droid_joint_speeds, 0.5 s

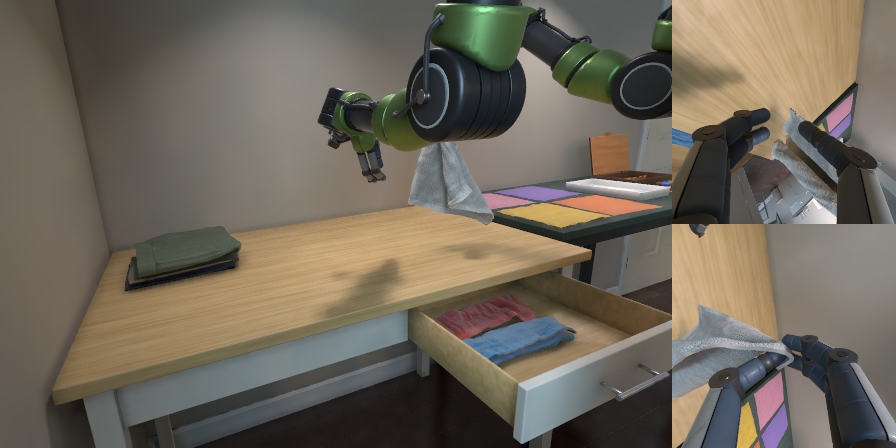R joints -12 12 116 3 -109 7, 632 -104 1215, 84 14 -53, 54 0 84, 0, tips 0 -5 142, 12 7 144, -12 7 144. L joints 1 7 89 66 -50 122, 628 81 1065, 32 -51 -80, 68 -47 57, 31, tips 0 25 146, 12 -23 147, -12 -23 147. Torso joints 833. Base. Camera -201 533 1184, 90 -36 -26, -38 -92 -5

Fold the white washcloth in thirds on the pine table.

[0.00, 0.01, 0.00, 0.00, -0.01, 0.00, 1.00, 0.000, 0.000, 0.000, 0.000, 0.000, 0.000, 0.000, 0.000, 0.000, 0.04, -0.05, 0.01, 0.16, -0.06, -0.34, 0.76, 0.000, 0.000, 0.000, 0.000, 0.000, 0.000, 0.000, 0.000, 0.000, 0.000, 0.000, 0.000, 0.000]
